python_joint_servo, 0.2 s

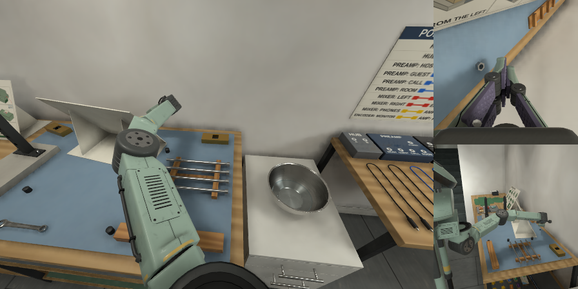R joints -40 99 115 48 120 65 5, 960 395 69, 34 71 -61, 27 55 79, 0. Torso joints 600. Base. Camera 240 3 557, 75 3 -66, 3 -100 0
arm.servo_j([-0.702, 1.727, 2.006, 0.833, 2.090, 1.138, 0.082])
arm.gripper.move(0.000)
torso.move(0.600)
base.move(0.000, 0.000, 0.000)

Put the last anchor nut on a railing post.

arm.servo_j([-0.691, 1.706, 2.009, 0.791, 2.091, 1.117, 0.099])
